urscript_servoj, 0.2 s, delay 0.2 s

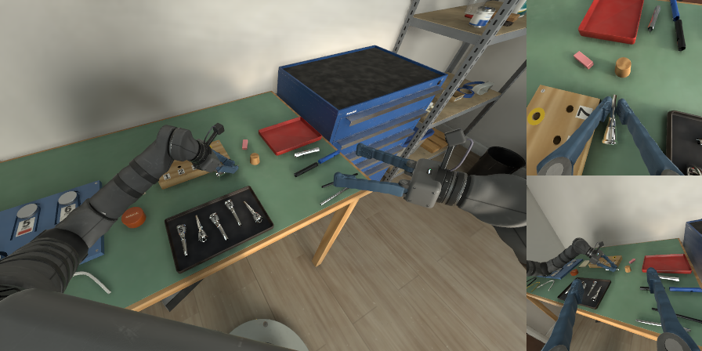R joints 15 55 -15 131 -98 48 -34, 466 -118 226, 41 88 -23, 89 -45 -11, 124. L joints 26 42 -27 109 -152 84 -38, 590 224 19, 49 -37 -79, -71 -70 -12, 10. Camera 96 15 574, 64 12 -75, 19 -98 0
servoj([0.2566, 0.9630, -0.2585, 2.2891, -1.7106, 0.8461, -0.5934]) # right
rq_move(0) # right
servoj([0.4543, 0.7359, -0.4688, 1.8982, -2.6477, 1.4721, -0.6584]) # left
rq_move(235) # left

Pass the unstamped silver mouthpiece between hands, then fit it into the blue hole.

servoj([0.4391, 0.8846, -0.4224, 2.2356, -1.8124, 0.9186, -0.6083]) # right
rq_move(82) # right
servoj([0.4963, 0.7442, -0.4487, 1.9288, -2.6408, 1.5509, -0.6177]) # left
rq_move(255) # left
